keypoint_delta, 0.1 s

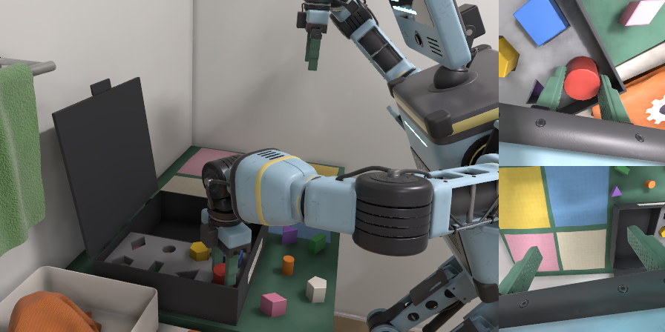R 165 186 1101, 0 100 0, -6 0 -100, 110. L -19 539 706, 0 100 -1, 54 -1 -84, 41. Base. Camera 629, 2 40 92, 100 -6 0

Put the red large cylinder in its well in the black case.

R500500500 L500505500493500511507499489
